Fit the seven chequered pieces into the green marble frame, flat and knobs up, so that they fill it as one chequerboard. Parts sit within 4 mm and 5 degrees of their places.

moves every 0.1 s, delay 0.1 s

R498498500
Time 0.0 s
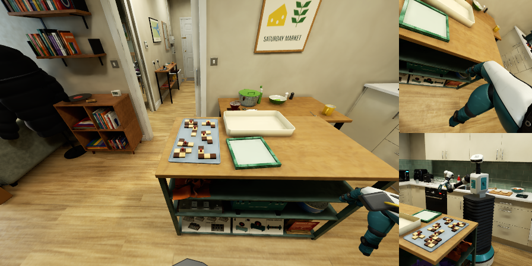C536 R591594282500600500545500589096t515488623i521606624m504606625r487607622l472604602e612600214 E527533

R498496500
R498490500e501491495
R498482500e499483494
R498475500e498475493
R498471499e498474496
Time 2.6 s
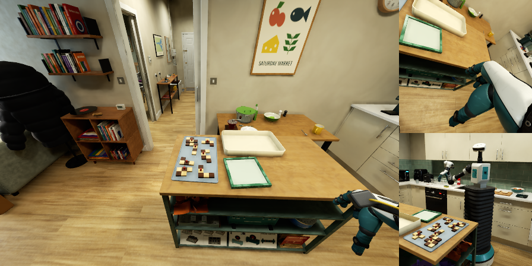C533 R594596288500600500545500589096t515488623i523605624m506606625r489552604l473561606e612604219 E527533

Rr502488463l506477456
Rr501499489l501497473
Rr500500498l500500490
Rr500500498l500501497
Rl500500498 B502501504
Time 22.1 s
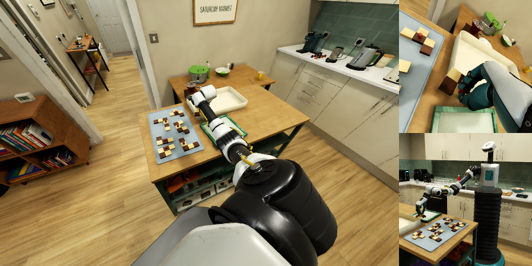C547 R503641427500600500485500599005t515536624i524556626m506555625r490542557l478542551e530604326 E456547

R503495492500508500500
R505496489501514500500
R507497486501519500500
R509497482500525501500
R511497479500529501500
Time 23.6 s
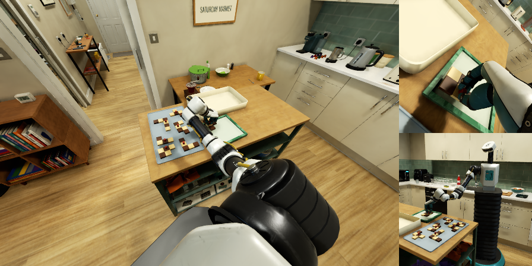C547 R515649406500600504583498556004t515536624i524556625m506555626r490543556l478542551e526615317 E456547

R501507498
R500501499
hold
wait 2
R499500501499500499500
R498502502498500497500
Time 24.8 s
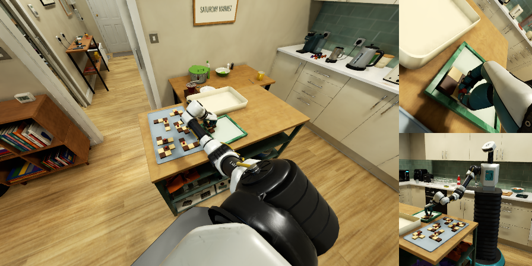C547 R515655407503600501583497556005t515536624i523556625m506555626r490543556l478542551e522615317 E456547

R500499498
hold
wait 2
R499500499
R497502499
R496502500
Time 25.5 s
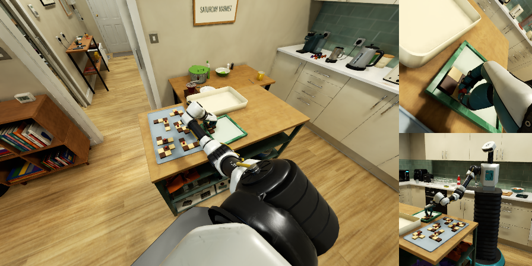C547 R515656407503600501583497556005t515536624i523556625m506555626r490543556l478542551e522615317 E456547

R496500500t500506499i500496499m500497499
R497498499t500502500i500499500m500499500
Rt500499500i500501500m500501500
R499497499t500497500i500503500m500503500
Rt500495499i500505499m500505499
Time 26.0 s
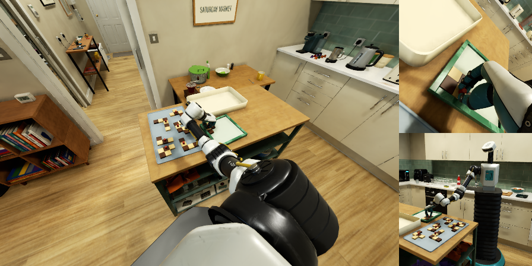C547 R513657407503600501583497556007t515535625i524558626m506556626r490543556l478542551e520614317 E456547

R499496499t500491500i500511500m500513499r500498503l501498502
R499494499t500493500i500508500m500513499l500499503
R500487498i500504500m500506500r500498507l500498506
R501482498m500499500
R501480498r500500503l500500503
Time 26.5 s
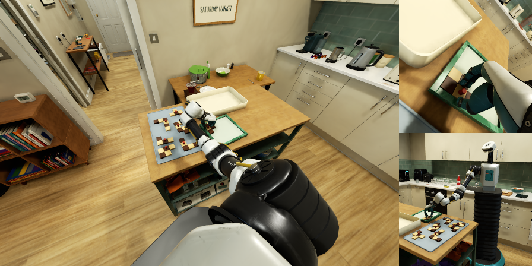C547 R513654407503600501583497556027t515527624i524567625m506570625r490541562l478540556e521614317 E456547

R500482499r500500502l501500502
R500488499r500500502
hold
R500498498r500500501l500500501
Rr500500501
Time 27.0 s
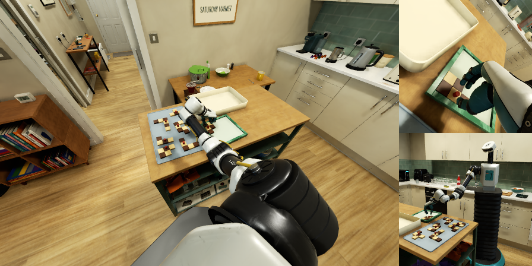C547 R513649407503600501583497556026t515526624i524567625m506567625r490540566l479539560e521613318 E456547

hold
R500497498
R500494499
R500489499
R500482499
R500479498
R500480498
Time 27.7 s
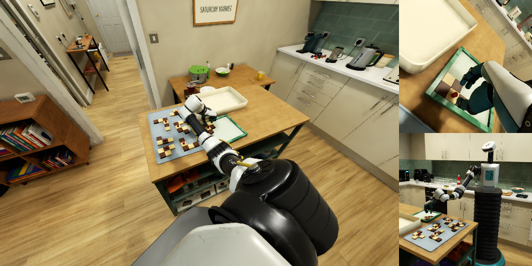C547 R513644407503600501583497556026t515526624i524567625m506567625r490540566l479539560e522612319 E456547

R500486498
R500492499
hold
hold
hold
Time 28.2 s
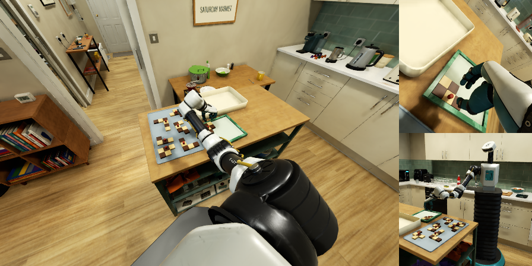C547 R513640407503600501583497556026t515526624i524567625m506567625r490540566l479539560e522612320 E456547

B501496500
B506486500
B512472500
B518460500
B521451500
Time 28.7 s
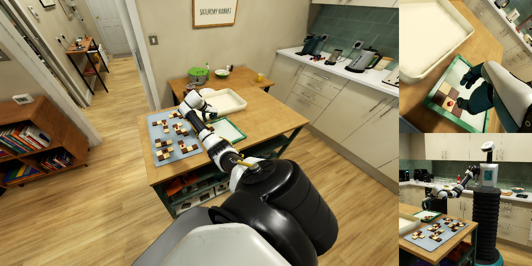C547 R514639409503600502583497556026t515526624i524567625m506567625r490540566l479539560e523612323 E456547

R501502504 B522448500
B521450500
B519458500
B514469500
B507484500
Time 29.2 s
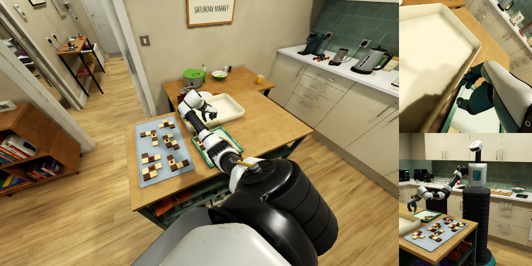C548 R513641406503600501583497556026t515526624i524567625m506567625r490540566l479539560e520612317 E456547

hold
hold
hold
hold
hold
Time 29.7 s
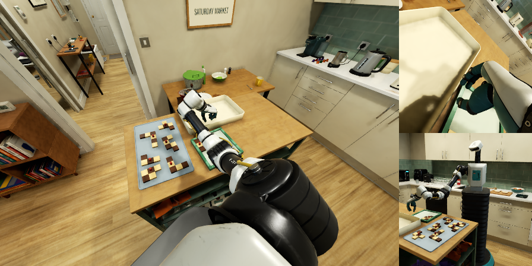C547 R513640408503600501583497556026t515526624i524567625m506567625r490540566l479539560e522612321 E456547

hold
hold
hold
hold
hold
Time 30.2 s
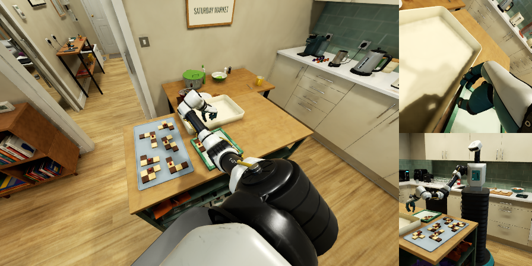C547 R513640407503600501583497556026t515526624i524567625m506567625r490540566l479539560e522612320 E456547

R499498499
R492498498500497500500
R483498495500494500500
R471498492500489500500
R461498490500486500500
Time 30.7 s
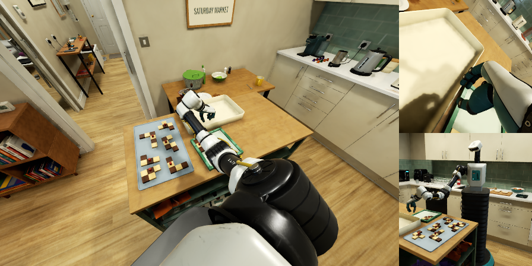C547 R507640406503600501578497562026t515526624i524567625m506567625r490540566l479539560e518613318 E456547

R451498489500482501500
R444498488500479501500
R441499487500478501500
R440500486500478501500
R441501486500478501500
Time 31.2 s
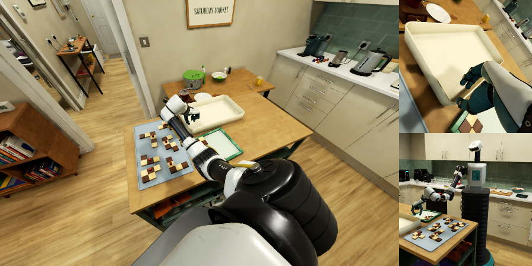C547 R480641401502600501553498585026t515526624i524567625m506567625r490540566l479539560e505615311 E456547

R440502487500478501500
R440503487500478500500
R441504487500478500500
R441504487500478501500
R442506487499478501500
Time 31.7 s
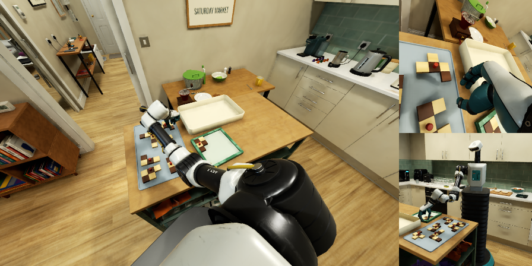C547 R451643395501600501517499599026t515526624i524567625m506567625r490540566l479539560e490612304 E456547

R445507488499480501500
R450509488500482501500
R460510490500485501500
R470511492500488501500
R481510495500492501500
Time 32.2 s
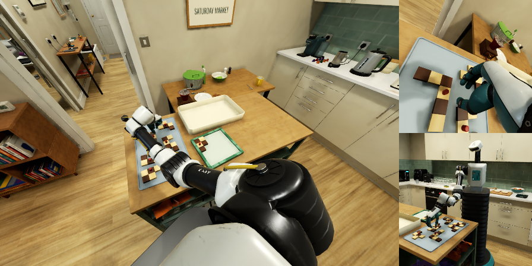C547 R429648390501600500489500599026t515526624i524567625m506567625r490540566l479539560e482607302 E456547

R489509497
R496505498
hold
hold
hold
R500498498500499500500
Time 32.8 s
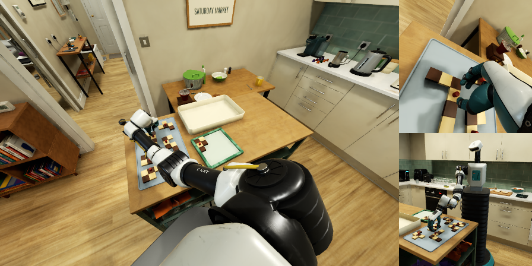C547 R425651389500600500484500599026t515526624i524567625m506567625r490540566l479539560e479605302 E456547

R500499499t500503500i500497500m500497500
R500505499t501505499i500499499m500498499
R500511499t500503500i500498500m500498500
R500516499t500503499m500499500
R500517499t500502501i500498501m500497501
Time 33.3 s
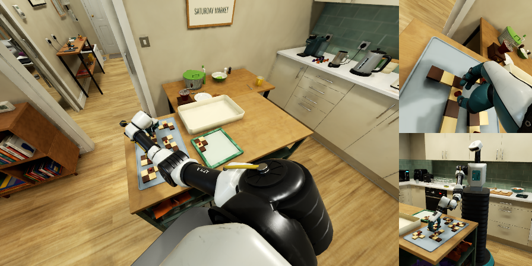C547 R425656389500600500483500599020t515530624i524565625m506565625r490540566l479539560e480605303 E456547

R500512499t500503500i500496500m500496500
R500505498t500503500i500495500m500495500
R500500498t500504500i500495500m500495500
Rt500504500i500495500m500495500
Rt500504500i500495500m500495500
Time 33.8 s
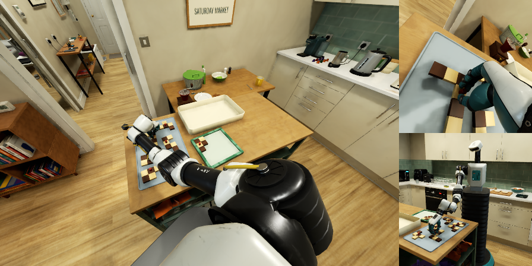C547 R425660389500600500483500599009t515535624i524558626m506558626r490540566l479539560e480605303 E456547

Rt500499500i500495500m500499500
Rt500501499i500499499m500499499
Rt500507498i499498499m500497498r500500499l500500499
Rt501510497i499498499m500496498r500500497l500500497
Ri499497499l501500497
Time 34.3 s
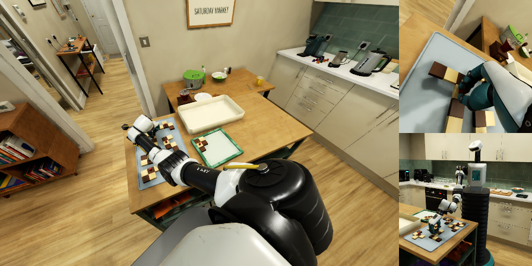C547 R425660389500600500483500599006t515536624i524556625m506556625r490541565l479539559e480605303 E456547

Rr500500497
Rr500500497l501501498
R500495499t500507498l500500498
R500490499r500500497l500500498
R500481499l500500498
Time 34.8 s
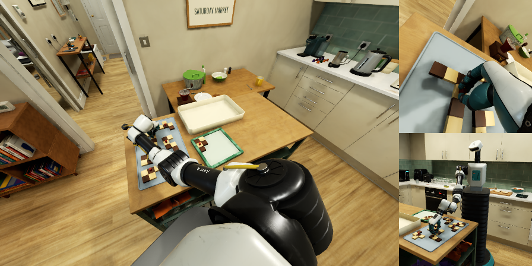C547 R425659389500600500483500599005t515536624i524557625m506556625r490540561l479540555e480605303 E456547

R500473498r500501497l500501498
R500465498
R500462499
R500467499r499501499l500501499
R500475499
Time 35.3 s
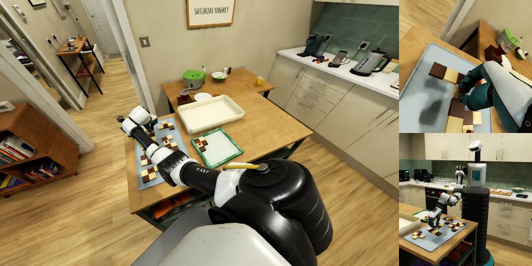C547 R425644389500600500483500599005t515536624i524557625m506556625r490541557l479541552e479605303 E456547

R500485498
hold
R501498498500500499500
hold
hold
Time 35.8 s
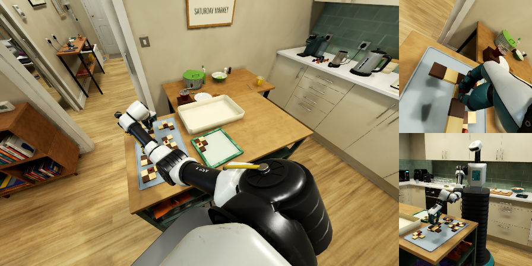C547 R425640389500600500483500599005t515536624i524557625m506556625r490542557l478541552e478604303 E456547

R506498498500496500500
R514498499500492500500
R526498500500487501500
R535498500500483501500
R546498499500477501500
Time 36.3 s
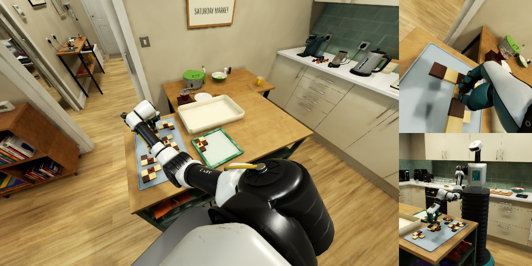C547 R434640390500600500468500595005t515536624i524557625m506556625r490542557l478541552e487611303 E456547

R553498499500472501500
R554498499500471501500t501509497i499495498m499495498r500501499l500500499
R553498499500471501500t501510497
R551497499500472501500i499494498
R549497499499473501500i499495498
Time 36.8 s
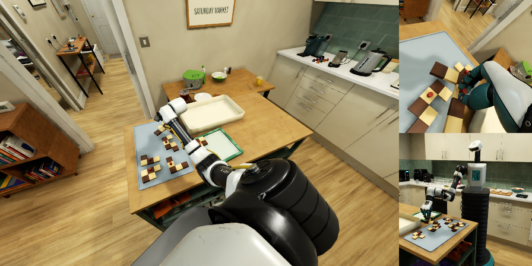C547 R459640390499600500427499569004t515537624i524556625m506556625r490543556l478541551e518619310 E456547

R548497499499474501500
R549498500499474501500
R551498500499474501500
R552498500498473501500
R553498500498473501500
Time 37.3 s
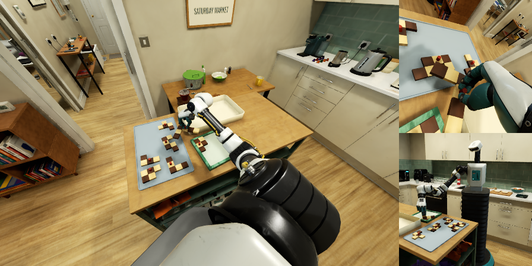C547 R483640390498600499404499529004t515537624i524556625m506556625r490543556l478541551e549609319 E456547

R554498500499472501500
R554498500499472501500
R552500501499473500500
R548504501499476500500
R541510500499479500500
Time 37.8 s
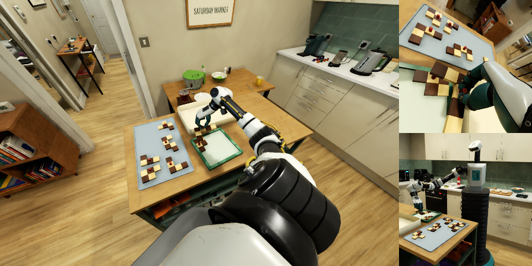C547 R509642390499600497402498483004t515537624i524556625m506556625r490543556l478541551e561595325 E456547

R530517499499484500500
R519522498499490500500
R509521498499495500500
R503516499t500508498
R500508498t500507498i499496499m501497499
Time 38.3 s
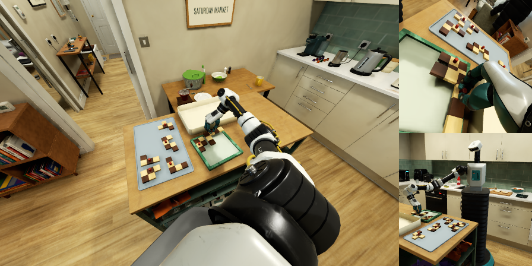C547 R518651390499600495406497467004t515537624i524556625m506556625r490543556l478541551e556596326 E456547

R500502498t500506498
hold
hold
R499499499
R499501499500499500500
R499503498
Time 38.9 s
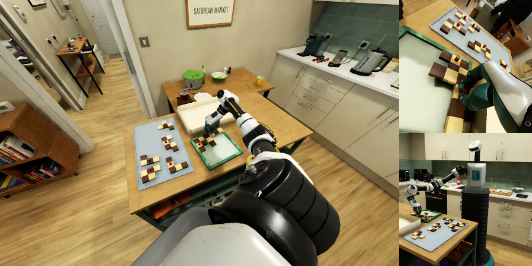C547 R518653391499600495406497467005t515536624i524556625m507556625r490543556l478541551e554597327 E456547

R500504498
R500505498
R500504498
R500502498
hold
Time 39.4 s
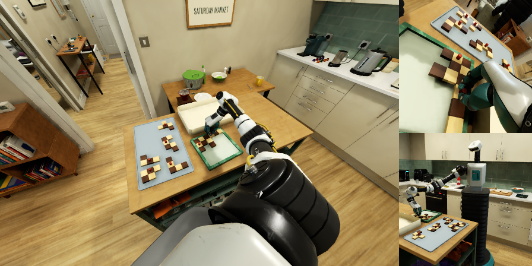C547 R518656391499600495406497466005t515536624i524556625m507556625r490543556l478541551e553598326 E456547

hold
hold
R498500499500501499500
R498501500
R497501501500502500500
R497500502t500505499i499497499
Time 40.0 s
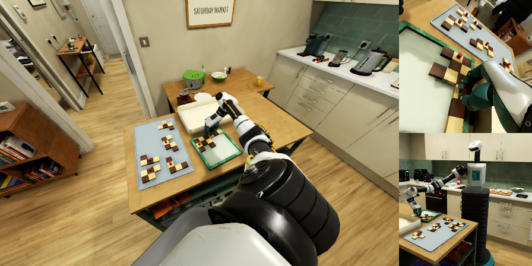C547 R518657391500600495406498467005t515536624i524556625m507556625r490543556l478541551e551598327 E456547

R498499501t500502500i500499500m500499500
R499497499t500499500i500501500m500501500
Rt500497500i500503500m500504500
Rt500495500i500505500m500505500
R500496499t500490500i500511500m500510500r500499502l500500503
